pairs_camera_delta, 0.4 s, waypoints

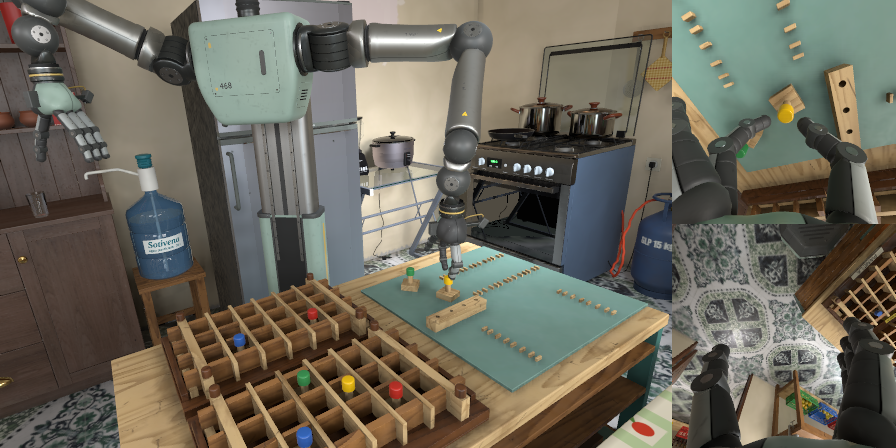R -582 -152 885, 6 95 32, 97 2 -24, 126, tips 0 -75 145, 23 74 147, 0 74 147, -23 74 147. L 285 113 1034, 6 92 38, 11 37 -92, 30, tips 0 25 145, 23 -102 129, 0 -23 147, -23 -103 129. Base. Camera 542, -6 -95 -32

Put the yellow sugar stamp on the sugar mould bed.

R: position x=+0 y=+0 z=+0 rotation rx=+0.0 ry=+0.0 rz=-0.1 index index_x=+0 index_y=+0 index_z=+0 middle middle_x=+0 middle_y=+0 middle_z=+0 ring ring_x=+0 ring_y=+0 ring_z=+0 | L: position x=+2 y=+20 z=+6 rotation rx=+0.2 ry=+0.5 rz=+0.2 thumb thumb_x=+0 thumb_y=+0 thumb_z=+0 index index_x=+0 index_y=+0 index_z=+1 middle middle_x=+0 middle_y=+0 middle_z=+0
